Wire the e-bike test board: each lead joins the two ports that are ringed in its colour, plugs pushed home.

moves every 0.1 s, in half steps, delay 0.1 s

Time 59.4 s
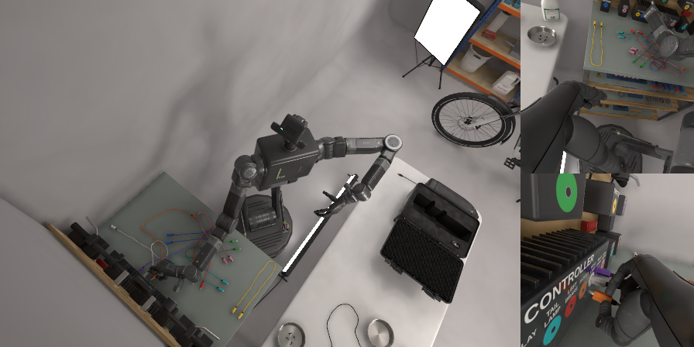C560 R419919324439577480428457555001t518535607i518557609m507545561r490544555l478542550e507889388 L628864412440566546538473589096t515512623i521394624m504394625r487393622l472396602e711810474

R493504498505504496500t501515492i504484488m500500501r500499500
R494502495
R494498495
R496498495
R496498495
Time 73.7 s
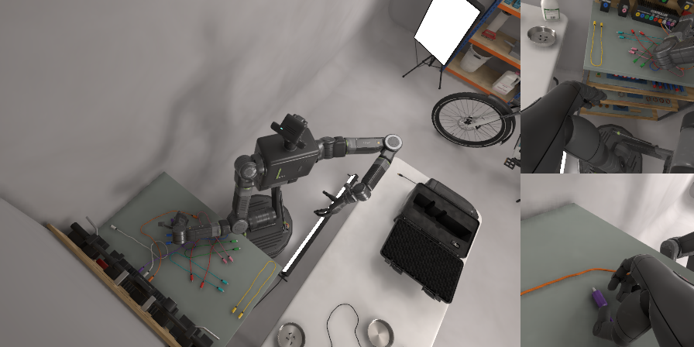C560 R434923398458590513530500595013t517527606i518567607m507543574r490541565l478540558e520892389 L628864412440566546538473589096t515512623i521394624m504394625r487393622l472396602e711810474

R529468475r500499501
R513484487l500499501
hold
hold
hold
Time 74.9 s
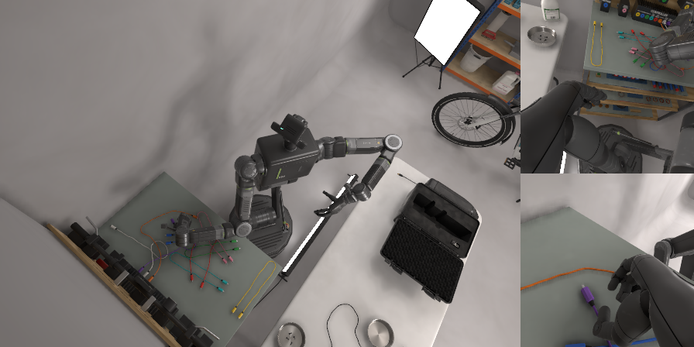C560 R438918394458590513530500595013t517527606i518567607m507543574r490540566l478539559e525888384 L628864412440566546538473589096t515512623i521394624m504394625r487393622l472396602e711810474

R505480491501482502500t500501500
R511464481501462502500t500506498i500495498m500500499r500500499l501500499
R520458467500450503500t500502500i500498500m500500501r500501500l501500500
R524464456500446503500t501505499i501495499m499500500
R527470444501440504500t501511496i502490496m500500497r500500498l500501498e552522541
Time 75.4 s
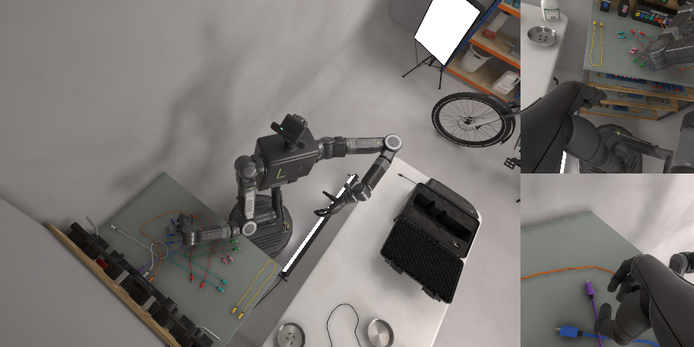C560 R440912389455589502505500600008t517530605i518565607m507543574r490540566l479539559e532890386 L628864412440566546538473589096t515512623i521394624m504394625r487393622l472396602e711810474

R528476435501436504500t501500500i500498500m500501500r500499500l500500501e532540567
R533484429498434504500t500496502i499503502r500500501l500500501e508550585
R535488425497432502500m500500502e486550592
R534494423497432502500e469544590
R534496420497432502500e451536586
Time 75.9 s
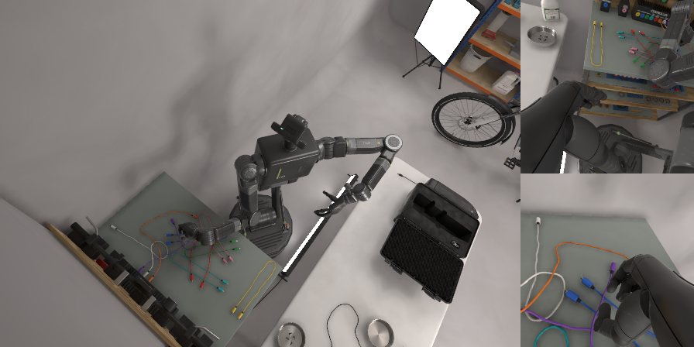C560 R449907370459588476449500586008t518530606i518563608m506544574r490540566l479539560e537899403 L628864412440566546538473588096t515512623i521394624m504394625r487393622l472396602e711810474

R536502419498432501500i500501500e452528572
R536504419498432501500e468516553
R535510417496432501500e463512547
R533512419494434502500e433510554
R531518425496436501500e409506558
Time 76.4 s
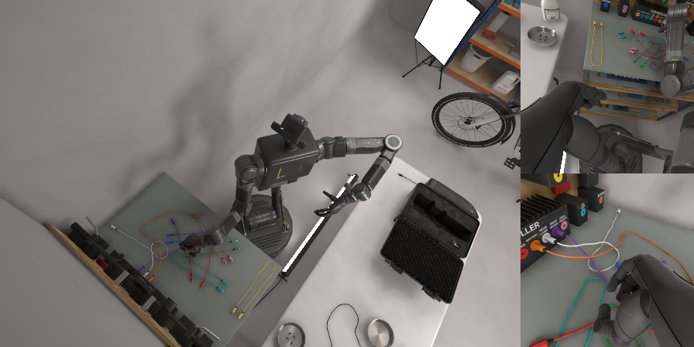C560 R460908349478587455410500543009t518530607i518565608m506543574r490540566l479539560e527905419 L628864412440566546538473589096t515512623i521394624m504394625r487393622l472396602e711810474

R524522433496440501500e401498555
R520528444496446498500e401490549
R516534455496454498500e419486540
R509532470496470498500e452490527
R504528482497484500500
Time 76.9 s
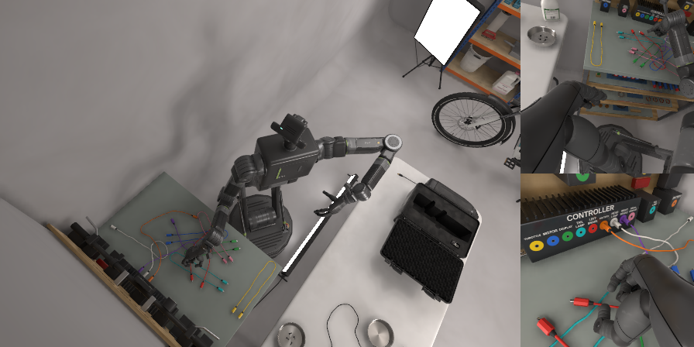C560 R467916334502585448400500497009t518530607i518565608m506543574r490540566l479539560e505904432 L628864413440566546538473589096t515512623i521394624m504394625r487393622l472396602e711810474

R500516490
R499504496
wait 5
R499500498
hold
R499498498
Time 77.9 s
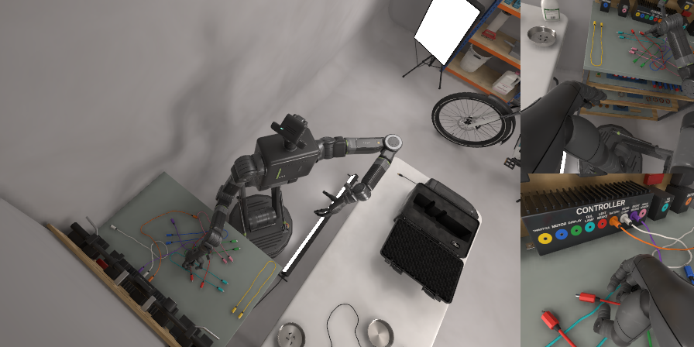C560 R467919332504585447400500493009t518530607i518565608m506543574r490540566l479539560e503904434 L628864412440566546538473589096t515512623i521394624m504394625r487393622l472396602e711810474

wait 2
R497506487500496500500
R493514475500492500500
R490526465500484500500
R491534462500478500500
R492536471500480500500
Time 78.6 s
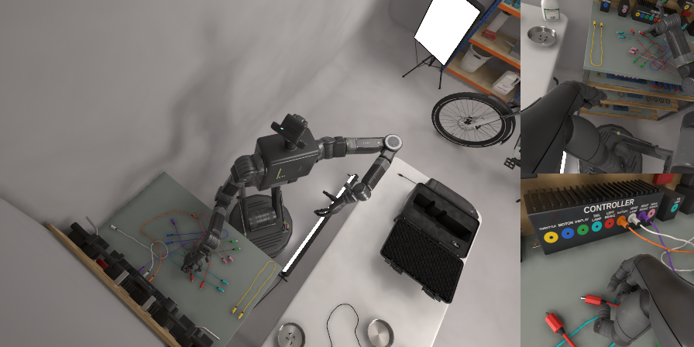C560 R466921328507585448401500487009t518530607i518565608m506543574r490540566l479539560e501903432 L628864413440566545538473589096t515512623i521394624m504394625r487393622l472396602e711810474

R495532484500486500500
R498524494
R502518499
hold
hold
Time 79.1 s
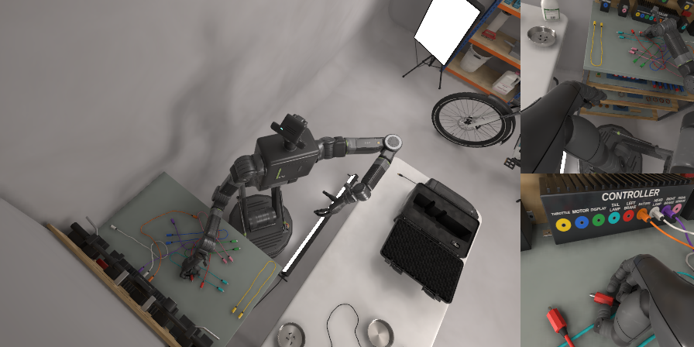C560 R465929324512585449403500477009t518530607i518565608m506543574r490540566l479539560e498902431 L628864412440566545538473589096t515512623i521394624m504394625r487393622l472396602e711810474

hold
Rr500499499
R500502500
Rt500505500i501495500
hold
R502502499i500495500
Ri500495500
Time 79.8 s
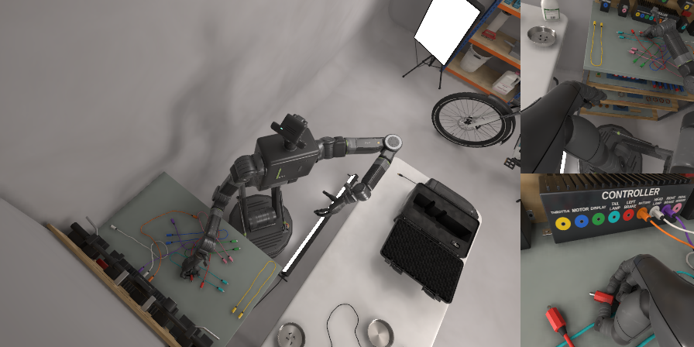C560 R465929324512585449403500477004t518533607i518561608m506543574r490540566l479539560e498902432 L628864413440566546538473589096t515512623i521394624m504394625r487393622l472396602e711810474

Rt500503497i501494497r500500499
Rt502517489i504483489m500500497r500500498l500500498
Rt504528479i506474479r500500497
Rt505530478i507473477m500500497r500500497l501500497
Ri507472477m500500497r500500497
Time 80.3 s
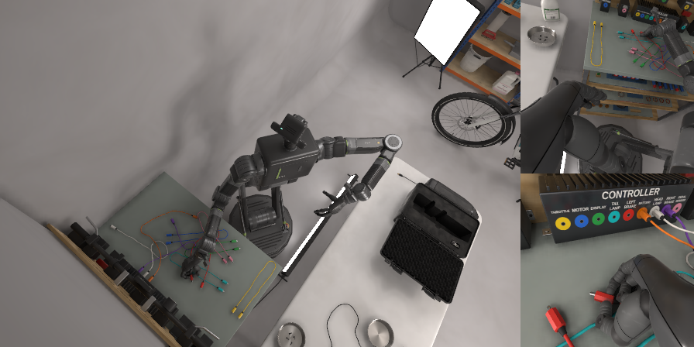C560 R465929324512585449403499477001t518534606i518558607m507543572r490540565l479539558e498902431 L628864413440566546538473589096t515512623i521394624m504394625r487393622l472396602e711810474

Rt504530477i507471476m500500497r500500497l501501498
Rm500500497r500500497l500500498
Rm500500497l500500498
Rm500500497r500500497l500500498
hold
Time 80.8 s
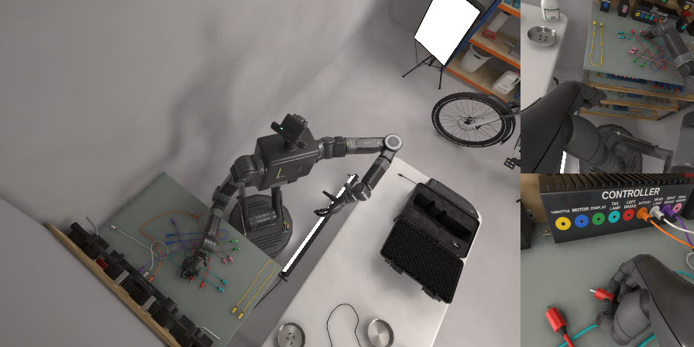C560 R465929324512585449403500477000t519537606i518559608m507543567r490540561l479540555e498902431 L628864413440566545538473589096t515512623i521394624m504394625r487393622l472396602e711810474

Rt504529476i508470475m500500497r500501497l500501498
R502496499
R500478500
R498458501500504500500t503528477m500501499r500501498l500501498e489496496
R494436502498510504500
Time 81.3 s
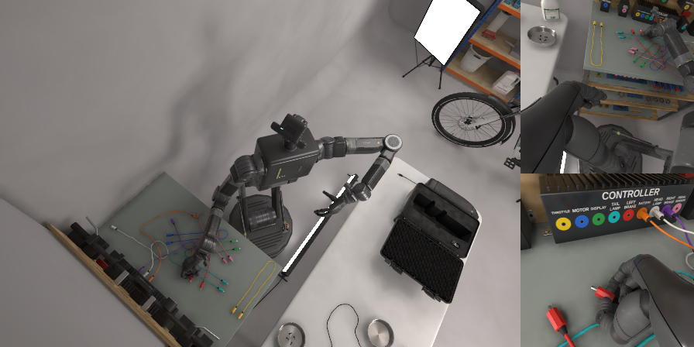C560 R465928324512585449403500477000t520538605i518560608m507543563r490541558l478541553e498902431 L628864412440566546538473589096t515512623i521394624m504394625r487393622l472396602e711810474

R491426505499518508500
R483426508499530516500m500501500r500501499
R474434512499542521500
R465448514500550526500e524500456
R457466516502556526500e519496450
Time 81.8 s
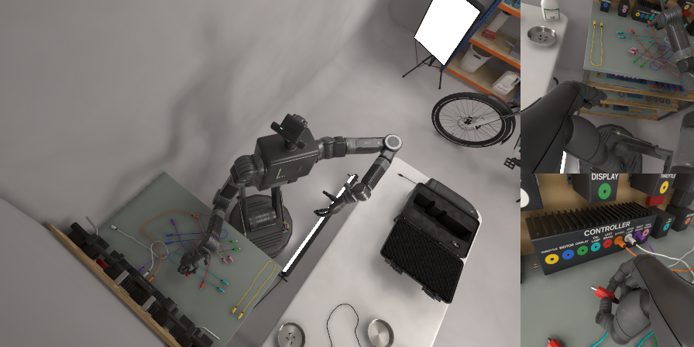C560 R461911326493585447401490497000t520538605i518560608m507545563r490542556l478542551e500902425 L628864413440566546538473589096t515512623i521394624m504394625r487393622l472396602e711810474

R446484512506558528500e513490442
R437500506508558527500e507486434
R426516496510554525500e498478428
R423530486512546521500
R424538473509534515500
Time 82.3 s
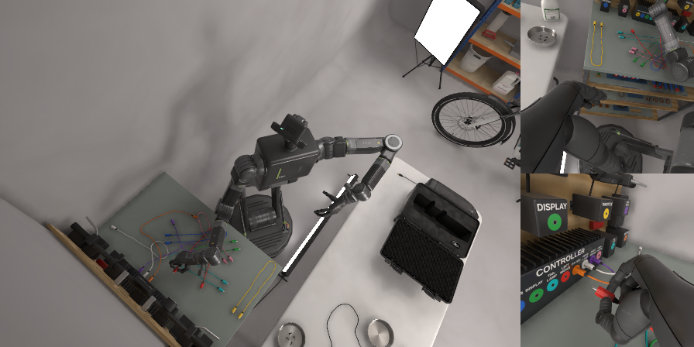C560 R445908329452580465415467542000t520538605i518560608m507545563r490543556l478542551e503899410 L628864412440566546538473589096t515512623i521394624m504394625r487393622l472396602e711810474

R431540467506524511500
R443538466504514505500
R457532468
R471524472
R482516481500500500500
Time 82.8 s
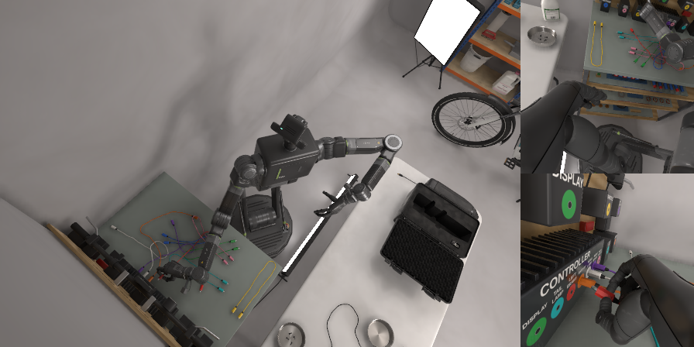C560 R428917322439577480428458556000t520538605i518560608m507545563r490543556l478542551e499889392 L628864412440566546538473589096t515512623i521394624m504394625r487393622l472396602e711810474

R490506490
hold
hold
hold
hold
hold
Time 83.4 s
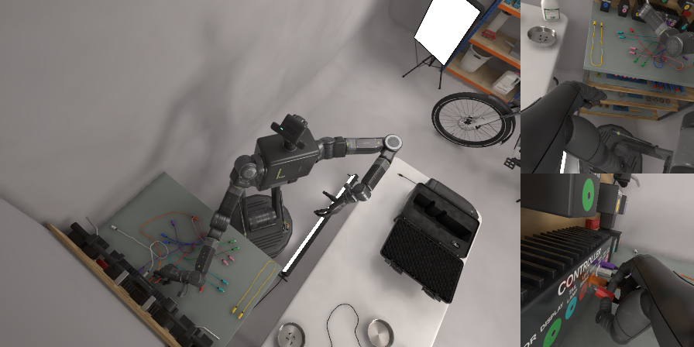C560 R425920319439577480429458556000t520538605i518560608m507545563r490543556l478542551e498886389 L628864412440566546538473589096t515512623i521394624m504394625r487393622l472396602e711810474

hold
R504498502
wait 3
R498504497503492498500
R495510494504486495500
R492508493502488496500
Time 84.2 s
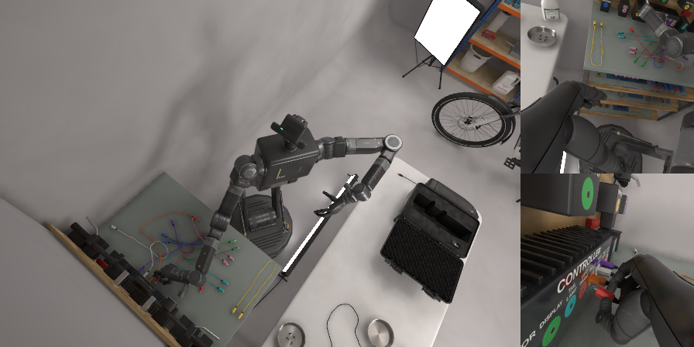C560 R425920319440578480427458554000t520538605i518560608m507545563r490543556l478542551e498886389 L628864412440566546538473589096t515512623i521394624m504394625r487393622l472396602e711810474

R492502493
R494500495
R495498494
R494500492
R494500492
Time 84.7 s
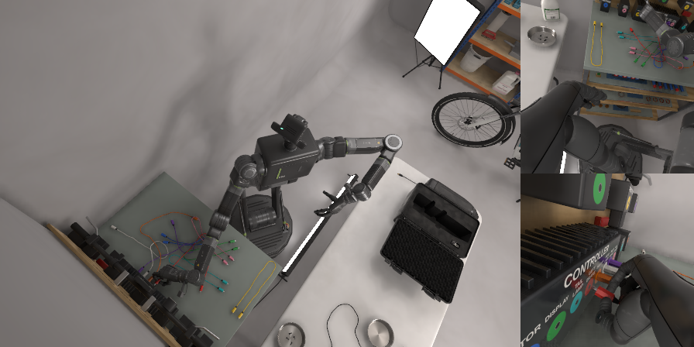C560 R424921317442579478424459550000t520538605i518560608m507545563r490543556l478542551e497886389 L628864412440566546538473589096t515512623i521394624m504394625r487393622l472396602e711810474

R492500493
hold
R494500495
R494500495
hold
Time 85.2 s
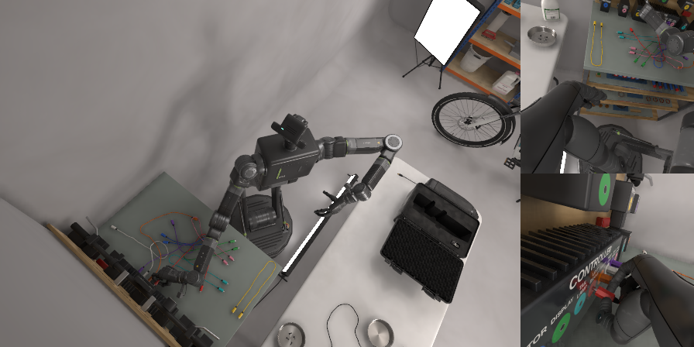C560 R424921316442579478424458550000t519538605i518560608m507545563r490543556l478542551e497885388 L628864412440566546538473589096t515512623i521394624m504394625r487393622l472396602e711810474

hold
R498494494495500504500
R500490490489500509500
R498488484487504510500
R497486480491506507500
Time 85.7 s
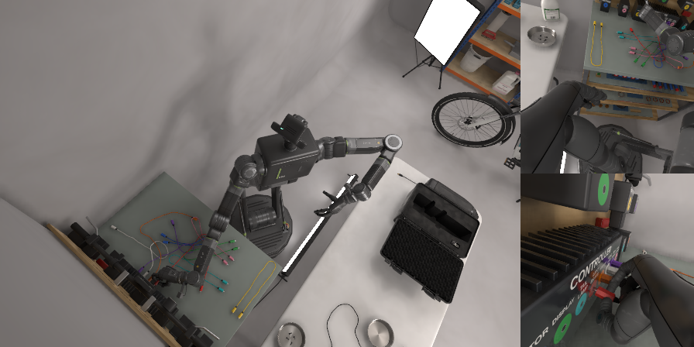C560 R423921316440577476425458552000t519539605i518561608m507545563r490543556l478542551e497885388 L628864412440566546538473589096t515512623i521394624m504394625r487393622l472396602e711810474

R494484476494506505500
R493488478495506504500
R496488478495504504500
R498488481497502502500
R498486481
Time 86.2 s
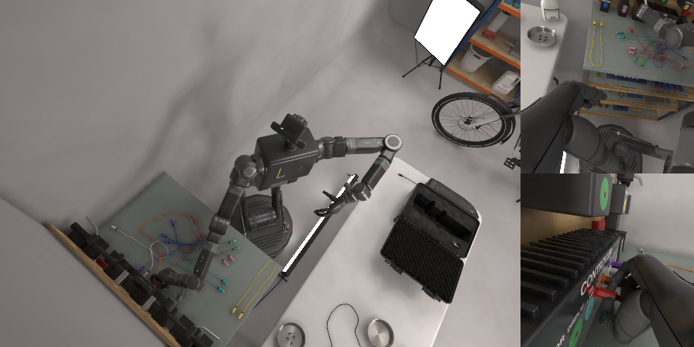C560 R423921314436573477430458558000t516540604i518562608m507545563r490543556l478542551e498880382 L628864413440566545538474589096t515512623i521394624m504394625r487393622l472396602e711810474

R497486480498500501500
hold
hold
hold
R499492493t507522483i508468477m500500501l500500501
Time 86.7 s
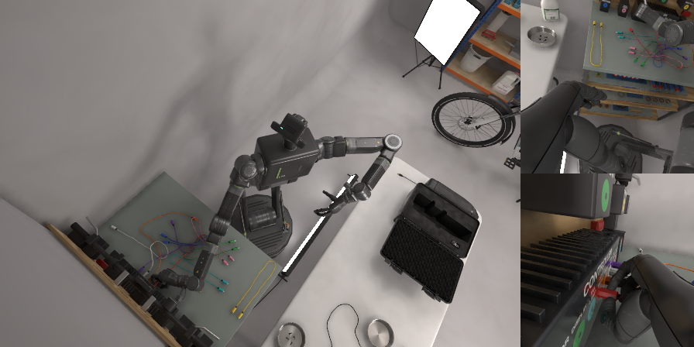C560 R423920313436573477431458560000t515541604i518563609m507545563r490543556l478542551e498878380 L628864413440566545538474589096t515512623i521394624m504394625r487393622l472396602e711810474

R502496499t505510494i505479488m500499505r500499502l501498502
R501498502t503495501i501495497m500498508r500498507l500499504
R503498500t502489503i500502499m500500506r500498509l500498505
R504498499t502488503m500500506r500499508l500499504
R508498501t501491501i500502499m500500505r500500506l500500502
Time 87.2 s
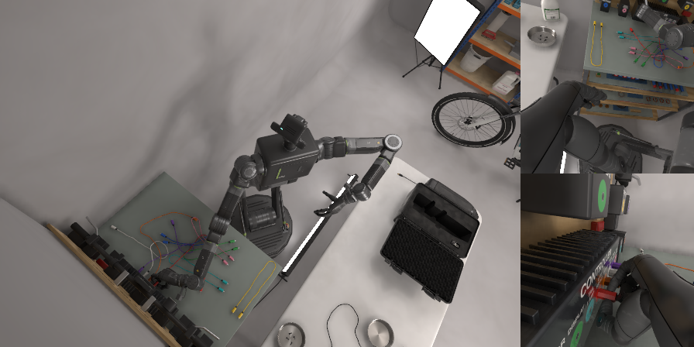C560 R423920314436573476431459559005t517534606i517565608m507544570r490540563l478540556e498880382 L628864412440566545538473589096t515512623i521394624m504394625r487393622l472396602e711810474

R511494507t500497500r500500504l501500502
R517490515t499501499
R523482523i500498499
R528476529t500501500r500500499l500500502
R529474534i500499500r500500498
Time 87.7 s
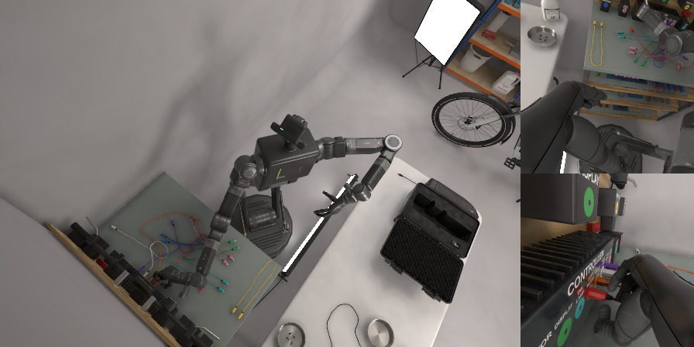C560 R426918317436573476431458559010t517529606i518565607m507543575r490540568l479539558e499885387 L628864412440566546538473589096t515512623i521394624m504394625r487393622l472396602e711810474

R527476535
R518484524
hold
hold
hold
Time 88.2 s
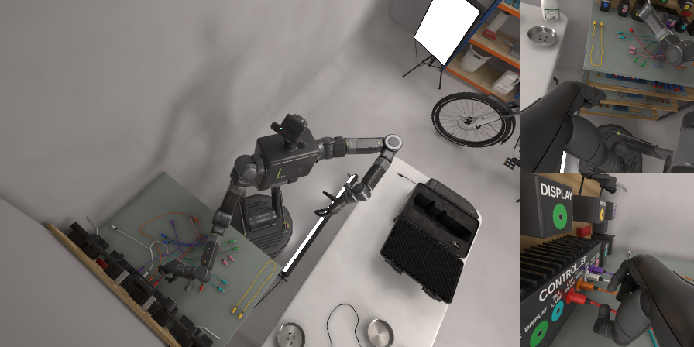C560 R431914322436573476431458559010t518529607i518565607m507543575r490540566l478539560e500891395 L628864412440566546538473589096t515512623i521394624m504394625r487393622l472396602e711810474

hold
hold
R512484509
R526468518
R550460522498496497500
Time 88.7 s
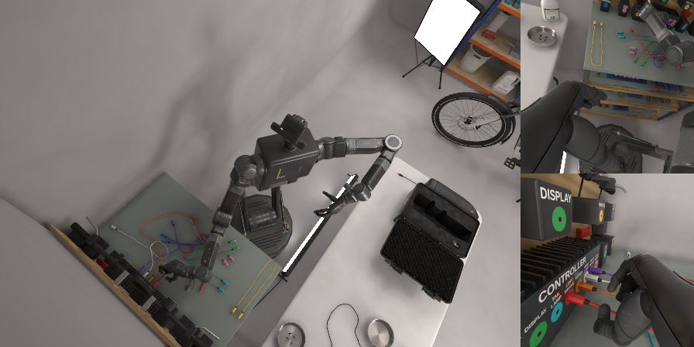C560 R432913323436573476431458559010t518529607i518565607m507543575r490540566l478539560e501892395 L628864412440566546538473589096t515512623i521394624m504394625r487393622l472396602e711810474

R568458518497492490500
R587466508496486482500
R596476496496482478500e535518519
R601490487495478474500
R598498482495476471500
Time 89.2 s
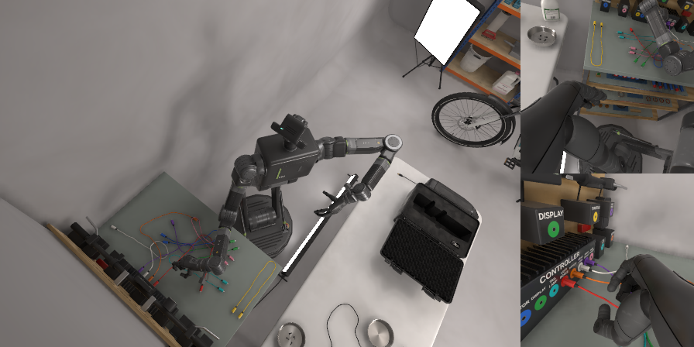C560 R453905325449579467420470552010t518529607i518565607m507543575r490540566l478539560e508897402 L628864412440566546538473589096t515512623i521394624m504394625r487393622l472396602e711810474

R594510478498474471500
R588518477499476473500
R578528477500476474500
R564534481500480477500
R546540484501482482500
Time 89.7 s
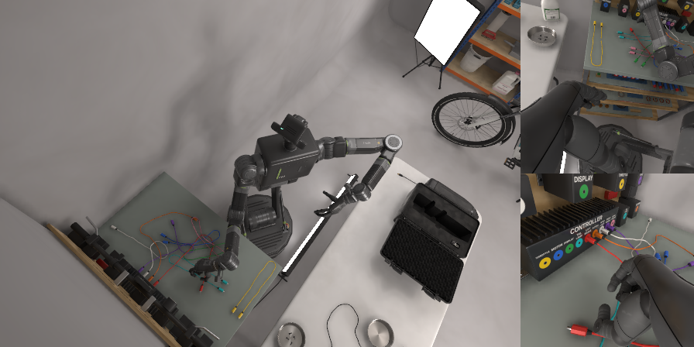C560 R476910319477588458406491533010t518529607i518565607m507543575r490540566l478539560e518900404 L628864412440566546538473589096t515512623i521394624m504394625r487393622l472396602e711810474

R531540488501486484500e505504509
R516534495e492504509
R506524498e486502508
R500514500
R498504501
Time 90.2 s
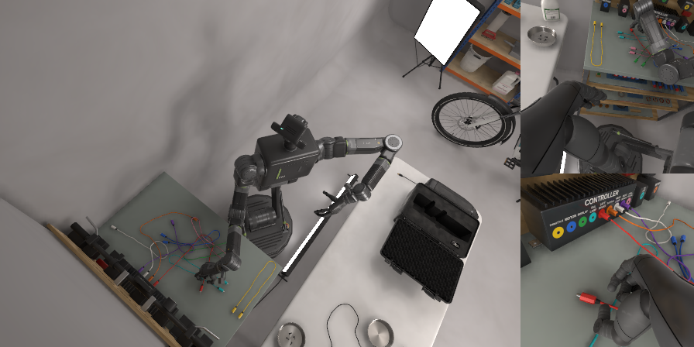C560 R483918317488590457403499526010t518529607i518565607m507543575r490540566l478539560e520901406 L628864412440566546538473589096t515512623i521394624m504394625r487393622l472396602e711810474

hold
R500498500
hold
hold
hold
R497498500
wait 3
R493508491502498499500e482496494
R487516480502496499500e477494490
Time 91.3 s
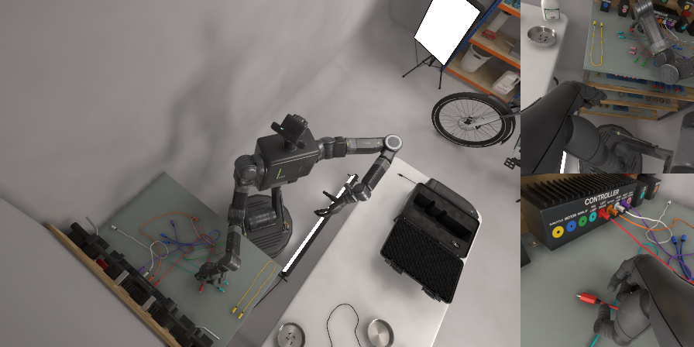C560 R483918317488590457403499526010t518529607i518565607m507543575r490540566l478539560e519901406 L628864412440566546538473589096t515512623i521394624m504394625r487393622l472396602e711810474

R481528472502492499500e479494489
R482536474500490500500e485494494
R488538481e489498499
R493534491499496498500e496500501
R498528497e500502503
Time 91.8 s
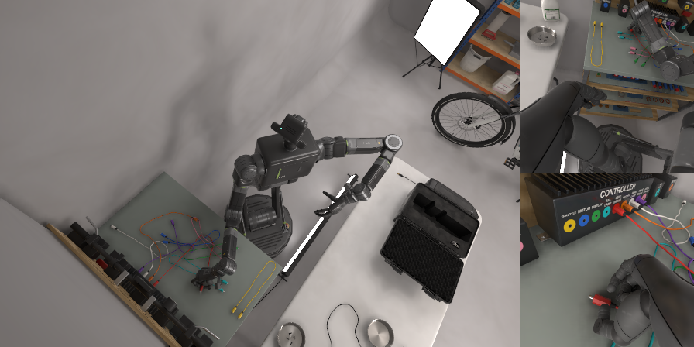C560 R479926311491590457402500521010t518529607i518565607m507543575r490540566l478539560e514899404 L628864412440566546538473589096t515512623i521394624m504394625r487393622l472396602e711810474

R499518498
hold
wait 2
R498502501t499502500i500498500
Rt500504500i501496500
hold
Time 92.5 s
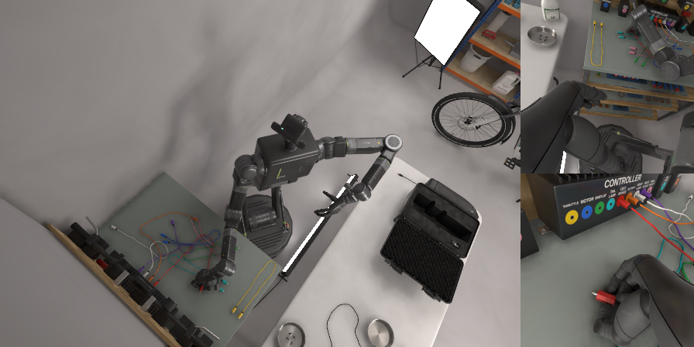C560 R479930311492590457402501520009t518530606i518564607m507543575r490540566l478539560e514900404 L628864412440566546538473589096t515512623i521394624m504394625r487393622l472396602e711810474

Ri500496500
Rt499502500i500496500
Rt499502500i500496500
Rt500503498i501495498m500500499r500500499l500500499
Rt501516491i503485491m500500497r500500497l501500498
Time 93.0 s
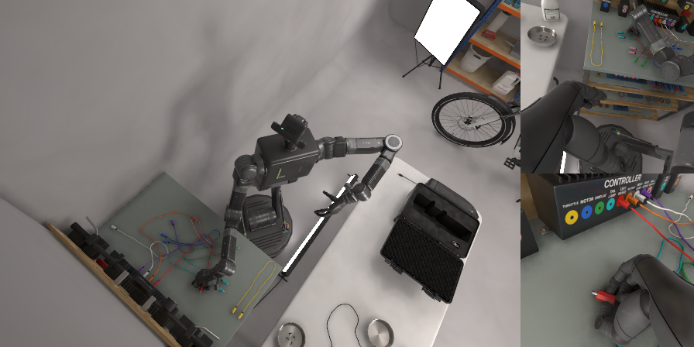C560 R479930311492590457402500520003t518533606i518559608m507543575r490540566l478539560e514900405 L628864412440566546538473589096t515512623i521394624m504394625r487393622l472396602e711810474

Rt504526482i506477482l501500497
Rt504529480i506474480m500500497r500500497
Rm500500497r500500497l501500497
Ri506475481m500500497r500500497
Rm500500497r500500497l500500498
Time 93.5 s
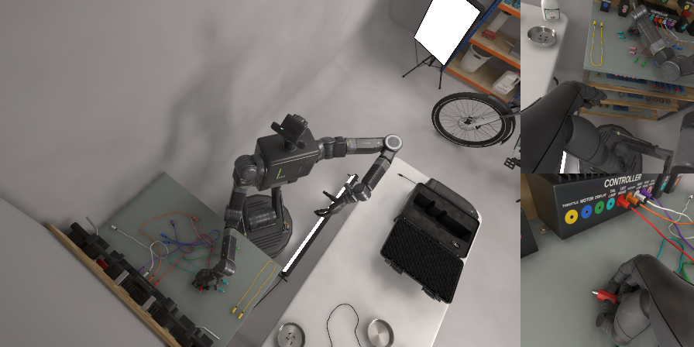C560 R479930311492590457402500520000t518536605i519558606m507544571r490540562l479539556e514900405 L628864412440566546538473589096t515512623i521394624m504394625r487393622l472396602e711810474

Rt504528479i506473479m500500497r500500497l500500498
Rm500500497l500500498
Rm500500497r500501497l500501498
hold
R500498500m500501497l500501499
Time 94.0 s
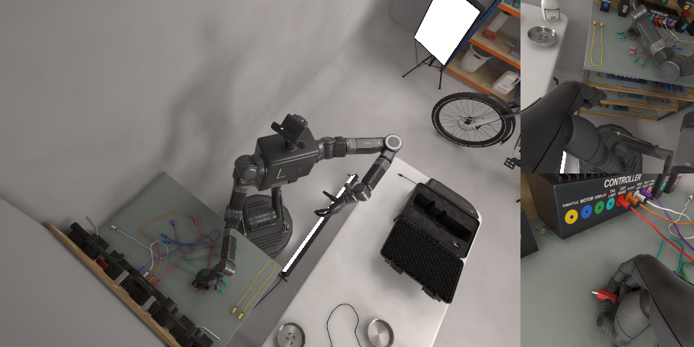C560 R479930311492590457402500520000t518537605i519558607m507544565r491540558l479540553e514900404 L628864412440566546538473589096t515512623i521394624m504394625r487393622l472396602e711810474

R500488500r499501499l500501499
R504474502500498500500t504526480i506474479l500501499
R514462505500490500500t504523484i505477483m500501498r499501498l500501498
R527460509500482500500t503519488i504480487m500501497r500501498
R535468513500472500500t502515491i503483490r500501498l500501498
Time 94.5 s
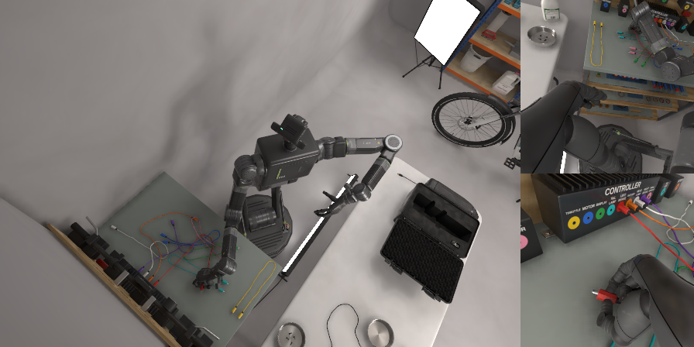C560 R481925312494590457401500516000t518537605i519558607m507545562r490541556l478542551e514900405 L628864412440566546538473589096t515512623i521394624m504394625r487393622l472396602e711810474

R538476513500464500500t502512493i503486493m500500499r500502499
R538486513500460500500t502515491i503485491m500500501l500501500
R538490513500460500500t502514492i503486492r500501501l500500501e475508540
R541494514500460500500m500500502
R541494514499460498500
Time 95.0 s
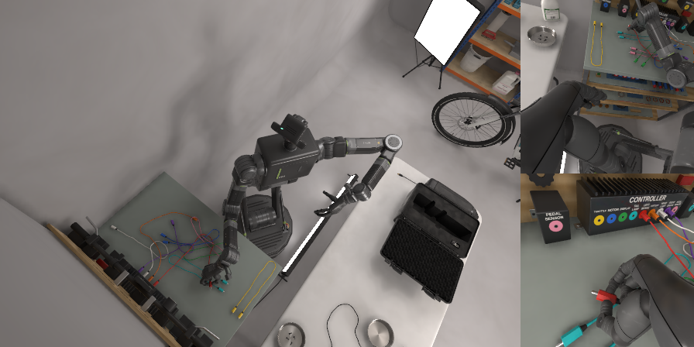C560 R491920315507590457401500484001t517535605i518558607m507546561r490543555l478543550e511902414 L628864412440566546538473589096t515512623i521394624m504394625r487393622l472396602e711810474

R541496514500460497500
R541498514500460500500
R543500512500460500500
R540502512500460500500
R540502512499460498500e462494527
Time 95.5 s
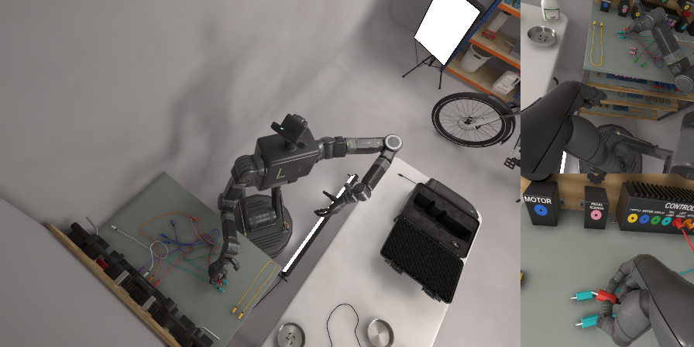C560 R503920319522590462413500450001t517535605i518558607m507546562r490543555l478543550e505903423 L628864412440566546538473589096t515512623i521394624m504394625r487393622l472396602e711810474

R539506511499460498500t502515492i503485491
R537506512500460500500t502514493i503486492
R537508512500460500500
R536512510500462500500
R535516509499462498500
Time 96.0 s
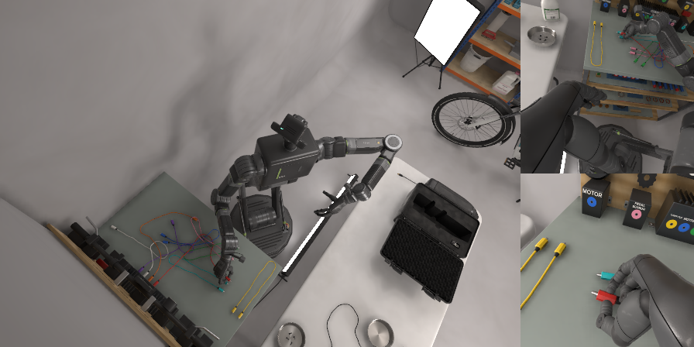C560 R513922322533590472436500423001t517535606i518558607m507546562r490543555l478543550e496901428 L628864412440566546538473589096t515512623i521394624m504394625r487393622l472396602e711810474

R529524508500468497500
R523530507502476499500t502516491i503485490
R515530503500486500500
R508522501t502514493i503486492
R503514500
